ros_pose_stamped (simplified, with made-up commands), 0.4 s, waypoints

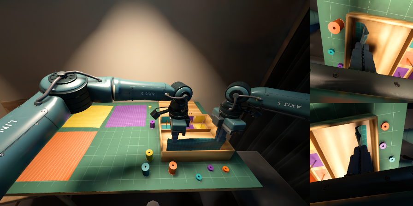R 412 -277 904, -6 0 -100, -99 -8 6, 2. L 410 -88 904, -7 1 -100, 100 -7 -7, 2. Base. Head -1 31. Camera 119 -1 1257, 86 -1 -52, -2 -100 0
right_pose: {position: {x: 0.4121, y: -0.2771, z: 0.9044}, orientation: {x: 0.735, y: -0.678, z: -0.022, w: 0.020}}
right_gripper: {position: 0.0021}
left_pose: {position: {x: 0.4100, y: -0.0876, z: 0.9041}, orientation: {x: -0.730, y: -0.683, z: 0.025, w: 0.027}}
left_gripper: {position: 0.0022}
base: {forward: 0.0000, left: 0.0000, turn_left: 0.000}
head: {pan: -0.015, tilt: 0.542}

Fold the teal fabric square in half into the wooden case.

right_pose: {position: {x: 0.4369, y: -0.2766, z: 0.8833}, orientation: {x: 0.719, y: -0.691, z: -0.051, w: 0.055}}
right_gripper: {position: 0.0000}
left_pose: {position: {x: 0.4349, y: -0.0875, z: 0.8832}, orientation: {x: -0.711, y: -0.699, z: 0.054, w: 0.054}}
left_gripper: {position: 0.0029}
base: {forward: 0.0000, left: 0.0001, turn_left: 0.000}
